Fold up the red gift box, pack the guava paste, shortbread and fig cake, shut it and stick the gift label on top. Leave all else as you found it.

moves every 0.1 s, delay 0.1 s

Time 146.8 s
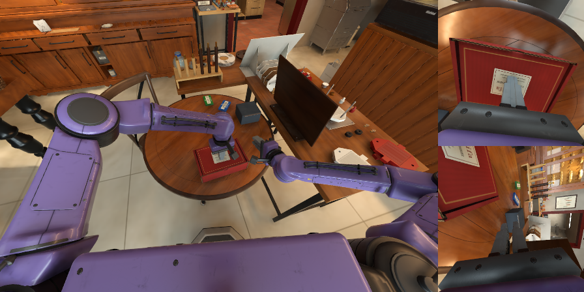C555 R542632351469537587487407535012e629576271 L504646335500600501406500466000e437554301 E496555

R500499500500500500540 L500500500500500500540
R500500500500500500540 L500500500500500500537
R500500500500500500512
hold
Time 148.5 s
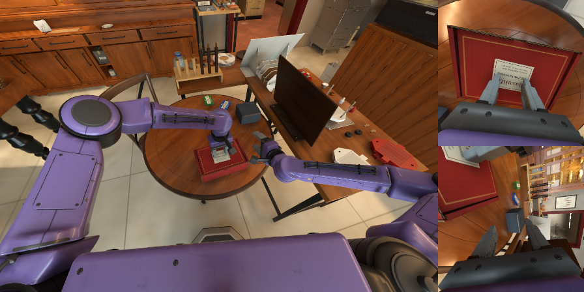C555 R542632351469537587487407535060e629576271 L502646340500600500406500467046e437555302 E496555

L499490499e495497499
R501500501 L496477497
R502498501 L484466490
R503496500 L469461480
R503495500 L454461471e449466479
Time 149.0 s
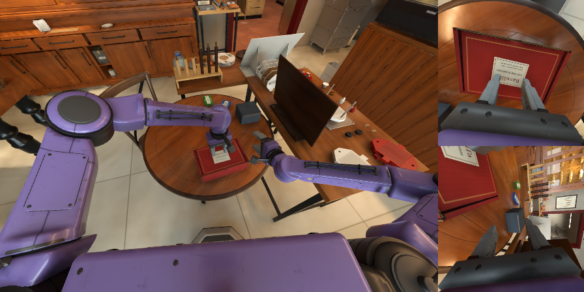C555 R543632351469537587487407535060e629576270 L500640338500600500406500467046e434552300 E496555

R504494501 L445463465e440468473
R504494502 L440464461e436471466
R505494502 L438465460e435474460
R506494502 L437464458e435479453
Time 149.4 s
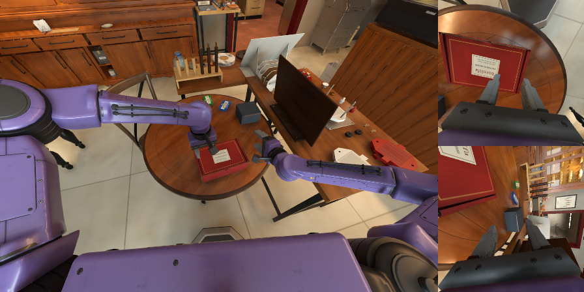C555 R544630352469537587487407535060e630576268 L482627326500600501406500467046e413540290 E496555

R506494501 L440466460e439485451
L456475469
hold
hold
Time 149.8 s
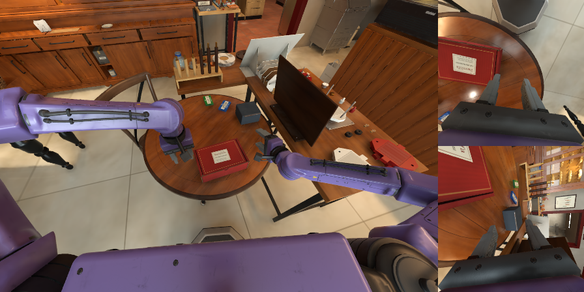C555 R546628352469537587487407535060e631575267 L467618316500600501406501467046e398537278 E496555

L497499498
R501500501
hold
hold
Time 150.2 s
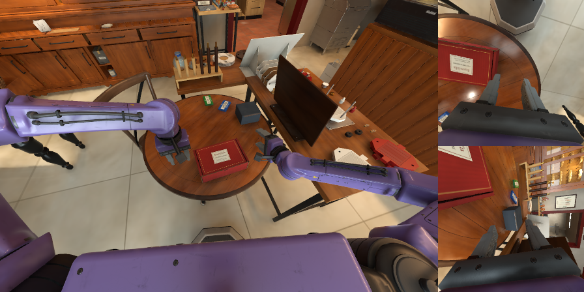C555 R546628352469537587487407535060e630575266 L466618315500600500406500467046e396536276 E496555

hold
L500500500
R500500500 L499499500
hold
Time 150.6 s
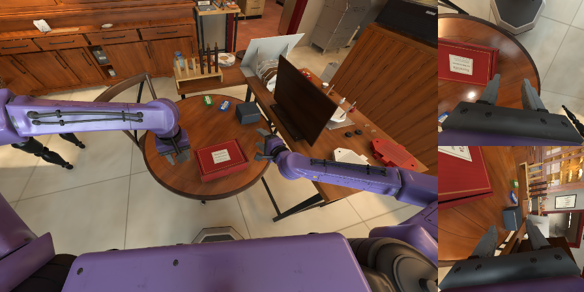C555 R546628352469537587487407535060e631575267 L466618316500600500406500467046e397536276 E496555

hold
hold
hold
hold
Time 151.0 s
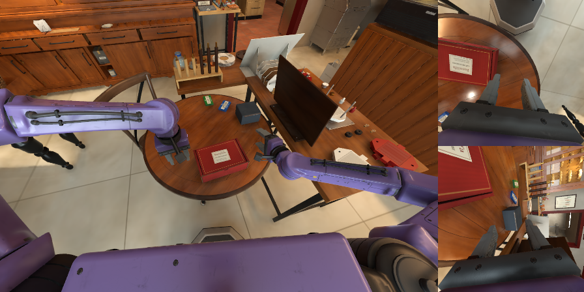C555 R546628352469537587487407535060e631575267 L465618315500600500406500467046e396536276 E496555

hold
hold
hold
hold
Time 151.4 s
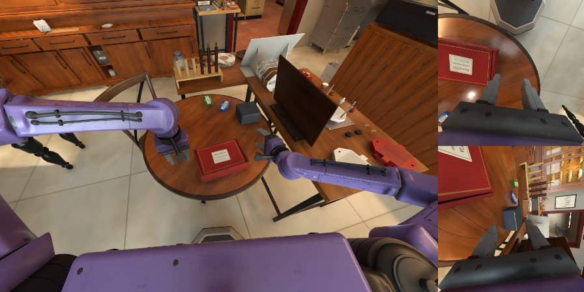C555 R546628352469537587487407535060e631575267 L465618316500600500406500467046e396536276 E496555

hold
hold
hold
hold
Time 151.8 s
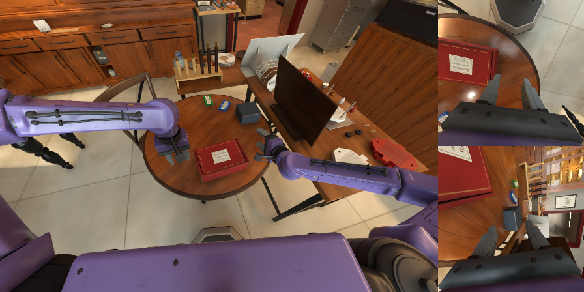C555 R546628352469537587487407535060e631575267 L465618316500600500406500467046e396536276 E496555

done
